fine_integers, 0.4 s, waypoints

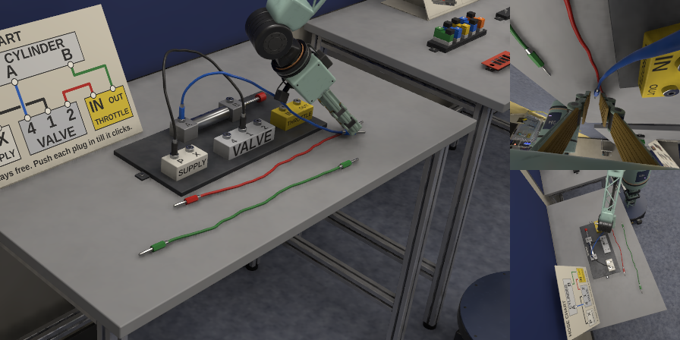R 495 -448 41, -63 27 -73, -39 -92 0, 25. Camera 1991 543 977, -65 -55 -52, -68 73 8
49523,-44753,4069,-27366,5561,10879,2463

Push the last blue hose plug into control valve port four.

50116,-43387,3335,-27428,5586,10784,2462
